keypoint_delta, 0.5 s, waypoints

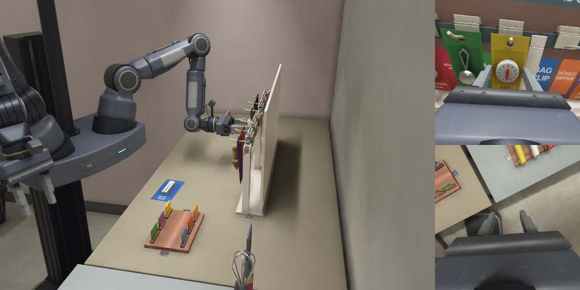R -417 494 793, 21 97 -14, -55 0 -83, 54. L 120 554 1470, 98 -5 -20, -20 0 -98, 68. Base. Camera 717, 0 40 92, 100 0 0

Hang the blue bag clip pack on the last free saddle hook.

R499500500 L464500506500499500500501500 B500500500
